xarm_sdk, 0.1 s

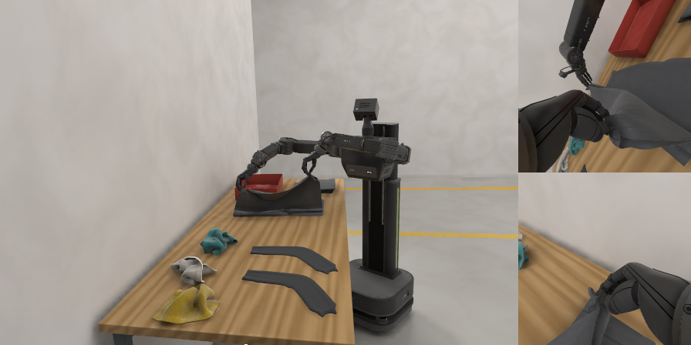R 727 -353 145, 34 34 -87, 70 -71 0, 0, tips 10 44 100, 19 47 104, 4 52 106, -11 45 102, -23 46 92. L 506 -77 224, 26 11 -96, -40 92 0, 0, tips 17 -41 102, 19 -51 106, 3 -47 105, -10 -43 102, -23 -44 92. Base. Camera 2014 1122 676, -67 -70 -22, -71 70 -6
right.set_servo_cartesian([726.5, -352.5, 144.8, 180.0, -29.0, 44.7])
right.set_gripper_position(0)
right.move_thumb(9.9, 44.1, 100.0)
right.move_index(18.8, 47.0, 104.3)
right.move_middle(4.0, 51.9, 105.7)
right.move_ring(-10.9, 44.7, 101.8)
right.move_little(-23.3, 46.2, 91.6)
left.set_servo_cartesian([505.5, -76.6, 224.1, 179.9, 16.3, -156.3])
left.set_gripper_position(0)
left.move_thumb(16.7, -40.9, 101.6)
left.move_index(19.3, -51.5, 106.0)
left.move_middle(3.2, -47.4, 104.8)
left.move_ring(-10.5, -42.7, 102.1)
left.move_little(-23.1, -44.2, 92.1)
base.move(0.0, 0.0, 0.0)

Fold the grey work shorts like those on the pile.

right.set_servo_cartesian([738.4, -343.8, 142.8, 179.8, -30.0, 46.0])
right.move_thumb(17.4, 67.0, 83.6)
right.move_index(16.6, 30.1, 95.9)
right.move_middle(4.2, 40.0, 100.2)
right.move_ring(-10.8, 44.3, 101.7)
right.move_little(-23.2, 46.2, 91.7)
left.set_servo_cartesian([528.9, -60.9, 227.2, 180.0, 15.4, -155.5])
left.move_thumb(18.6, -68.7, 82.5)
left.move_index(16.0, -27.3, 94.9)
left.move_middle(3.7, -39.6, 100.5)
left.move_ring(-10.5, -42.6, 102.2)
left.move_little(-23.0, -44.6, 92.1)
